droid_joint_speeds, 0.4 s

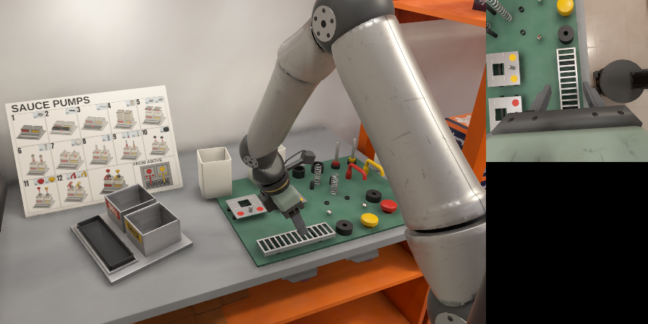R joints -13 35 -4 113 -35 42 -52, 504 -14 873, 0 -42 -91, -100 0 0, 63. Torso joints 519. Camera -176 382 1458, 81 -32 -48, -37 -93 -1

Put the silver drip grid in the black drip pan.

[0.01, -0.01, -0.02, 0.03, -0.01, -0.03, -0.01, 0.43, 0.000]
